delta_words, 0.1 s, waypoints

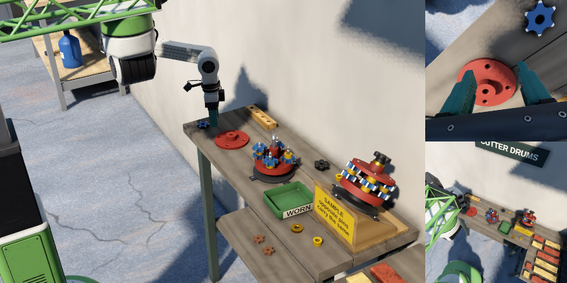R -53 913 1659, 3 100 -1, 5 0 100, 60. Base. Camera 990, -3 52 85, 100 7 0

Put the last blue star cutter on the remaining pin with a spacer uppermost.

R left 38 down 22 away 59 tipright 1 B500500500
